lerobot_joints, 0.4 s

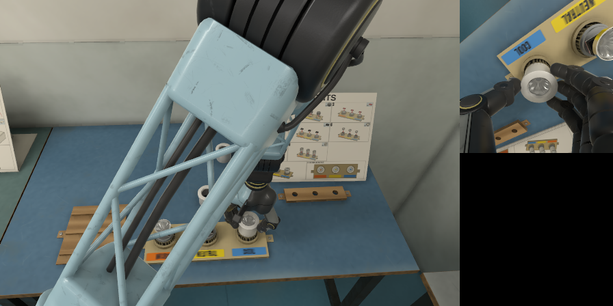R joints 59 35 25 127 -34 24 -61, 467 -307 88, 2 1 -100, 59 81 2, 53, tips 0 -35 175, 30 29 177, 0 42 179, -30 30 177. Torso joints 541. Base. Camera -16 -194 873, 69 -7 -72, -8 -100 2
{"j1.pos": 59.3, "j2.pos": 35.1, "j3.pos": 25.4, "j4.pos": 126.8, "j5.pos": -33.7, "j6.pos": 24.2, "j7.pos": -60.6, "grip.pos": 35, "thumb_x.pos": 0.0, "thumb_y.pos": -35.1, "thumb_z.pos": 175.2, "index_x.pos": 30.3, "index_y.pos": 29.1, "index_z.pos": 176.6, "middle_x.pos": 0.0, "middle_y.pos": 41.5, "middle_z.pos": 178.5, "ring_x.pos": -30.3, "ring_y.pos": 29.6, "ring_z.pos": 176.7, "t1.pos": 541.4, "forward.pos": 0.0, "left.pos": 0.0, "turn_left.pos": 0.0}

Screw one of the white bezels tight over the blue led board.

{"j1.pos": 46.9, "j2.pos": 32.4, "j3.pos": 11.2, "j4.pos": 127.9, "j5.pos": -16.3, "j6.pos": 19.6, "j7.pos": -22.7, "grip.pos": 25, "thumb_x.pos": 0.0, "thumb_y.pos": -25.2, "thumb_z.pos": 173.0, "index_x.pos": 30.3, "index_y.pos": 28.3, "index_z.pos": 176.2, "middle_x.pos": 0.0, "middle_y.pos": 26.6, "middle_z.pos": 176.5, "ring_x.pos": -30.3, "ring_y.pos": 28.5, "ring_z.pos": 176.2, "t1.pos": 541.3, "forward.pos": -0.1, "left.pos": 0.0, "turn_left.pos": 0.0}
